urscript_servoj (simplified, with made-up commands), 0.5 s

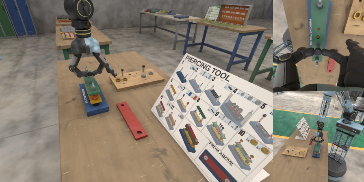R joints 25 39 -2 134 13 7 20, 463 -202 149, 1 0 -100, 52 -86 0, 18, tips 0 -23 157, 30 96 176, 0 18 160, -30 108 171. Torso joints 735. Base. Camera -144 -483 471, 84 9 -54, 11 -99 1
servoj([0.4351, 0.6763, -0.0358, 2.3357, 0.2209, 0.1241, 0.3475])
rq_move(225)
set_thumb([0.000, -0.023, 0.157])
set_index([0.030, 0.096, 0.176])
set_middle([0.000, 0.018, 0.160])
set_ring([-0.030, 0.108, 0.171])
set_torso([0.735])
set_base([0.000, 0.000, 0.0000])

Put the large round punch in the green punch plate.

servoj([0.4445, 0.7066, -0.0257, 2.3308, 0.2227, 0.0980, 0.3441])
rq_move(249)
set_thumb([0.000, -0.019, 0.155])
set_index([0.030, 0.095, 0.176])
set_middle([0.000, 0.011, 0.156])
set_ring([-0.030, 0.108, 0.170])
set_base([0.000, 0.000, 0.0003])
